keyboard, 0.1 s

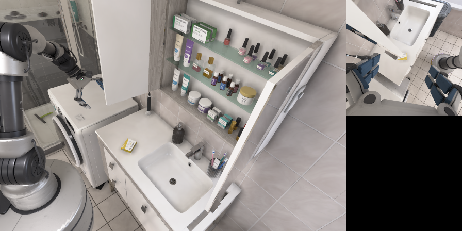R -309 667 815, 50 87 1, -49 29 -82, 120. Camera 2008, 7 67 74, 99 -11 0

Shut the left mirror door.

> d10 r3 s8 e1
